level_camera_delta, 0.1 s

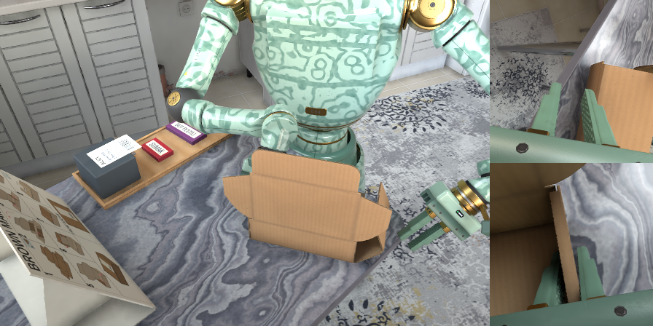R -6 730 673, -26 82 -50, -94 -11 32, 15. L 297 699 565, -73 67 -16, -68 -69 25, 24. Base. Camera 752, -3 65 76, 100 5 0

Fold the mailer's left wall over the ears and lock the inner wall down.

R496508500499499502498 L499501500500500500500 B500500500
